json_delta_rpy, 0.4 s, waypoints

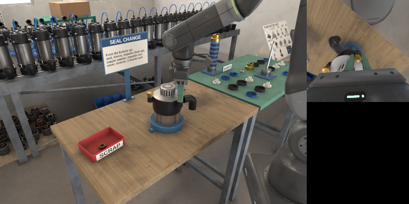R 408 -230 158, 0 0 -100, 2 100 0, 22. Camera 400 492 534, 13 -86 -49, -99 -15 -1

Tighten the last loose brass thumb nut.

{"arm": {"position": {"x": 1.3, "y": 0.7, "z": 0.2}, "rotation": {"roll": 0.0, "pitch": 0.0, "yaw": -0.7}, "grip": 0.30}}
